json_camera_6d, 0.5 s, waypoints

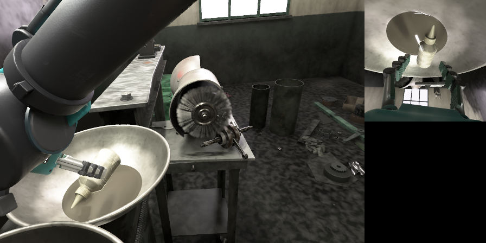R -211 94 452, 20 37 91, -93 -21 29, 80. Camera 1206, -7 -89 -46
{"arm": {"position": [-0.211, 0.094, 0.452], "rotation": [-0.296, 0.907, -0.301, -0.935, -0.210, 0.286], "gripper": 0.080}}

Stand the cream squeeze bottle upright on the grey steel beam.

{"arm": {"position": [-0.200, 0.119, 0.514], "rotation": [-0.290, 0.903, -0.316, -0.939, -0.205, 0.276], "gripper": 0.080}}
